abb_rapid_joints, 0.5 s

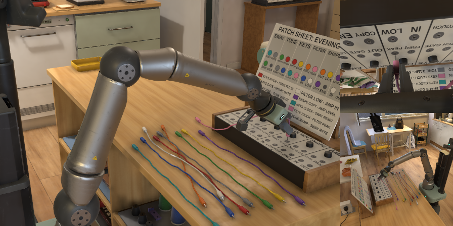R joints 8 15 0 97 12 25 -16, 674 -67 103, 70 -1 -71, 2 100 0, 11. Torso joints 270. Base. Camera -234 -982 677, 45 80 -39, 87 -49 0
MoveAbsJ [7.6,14.7,-0.2,96.6,11.8,24.6,-15.6], vmax, fine, tool0;
g_MoveTo 10.6;
Set_torso [269.6];
Set_base [0.0,0.0,0.0];

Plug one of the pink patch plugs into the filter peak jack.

MoveAbsJ [7.9,14.9,0.1,97.3,12.2,23.8,-16.1], vmax, fine, tool0;
g_MoveTo 0.0;
